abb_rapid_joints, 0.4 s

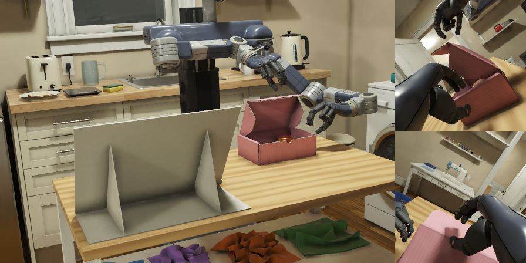R joints 18 101 -87 112 36 -83 100, 510 38 246, 45 22 -87, 89 0 46, 33, tips 15 23 124, 24 71 125, 6 71 125, -10 40 66, -21 39 60. L joints 37 55 -47 44 120 -96 -92, 551 162 87, 0 -72 -69, -1 69 -72, 33, tips 15 -23 124, 23 -71 125, 7 -71 125, -10 -40 66, -21 -39 59. Torso joints 484. Base. Camera 1950 -869 494, -90 37 -23, 39 92 -5
T_ROB_R: MoveAbsJ [18.4,101.3,-86.7,111.9,36.1,-82.8,100.3], vmax, fine, tool0;
T_ROB_R: g_MoveTo 33.2;
T_ROB_R: Set_thumb [15.0,22.8,124.4];
T_ROB_R: Set_index [23.7,70.8,125.3];
T_ROB_R: Set_middle [6.1,71.0,125.0];
T_ROB_R: Set_ring [-9.6,40.1,66.3];
T_ROB_R: Set_little [-21.2,39.2,59.9];
T_ROB_L: MoveAbsJ [37.1,55.4,-47.0,43.6,120.0,-96.2,-91.7], vmax, fine, tool0;
T_ROB_L: g_MoveTo 32.7;
T_ROB_L: Set_thumb [15.1,-23.1,124.2];
T_ROB_L: Set_index [23.5,-70.8,125.0];
T_ROB_L: Set_middle [6.5,-70.9,125.1];
T_ROB_L: Set_ring [-9.7,-40.1,66.1];
T_ROB_L: Set_little [-21.4,-39.2,59.4];
Set_torso [483.7];
Set_base [0.0,0.0,0.0];

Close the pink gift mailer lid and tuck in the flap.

T_ROB_R: MoveAbsJ [17.3,101.5,-87.1,111.5,35.8,-83.3,100.3], vmax, fine, tool0;
T_ROB_R: g_MoveTo 33.5;
T_ROB_R: Set_thumb [15.3,22.2,124.1];
T_ROB_R: Set_index [23.9,70.6,125.6];
T_ROB_R: Set_middle [6.1,71.8,125.4];
T_ROB_R: Set_little [-20.9,38.5,59.4];
T_ROB_L: MoveAbsJ [36.9,55.5,-47.0,43.2,120.0,-96.5,-92.4], vmax, fine, tool0;
T_ROB_L: g_MoveTo 32.8;
T_ROB_L: Set_thumb [15.2,-22.8,124.3];
T_ROB_L: Set_index [23.5,-70.8,124.3];
T_ROB_L: Set_middle [6.5,-71.0,124.7];
T_ROB_L: Set_little [-21.2,-39.3,59.5];
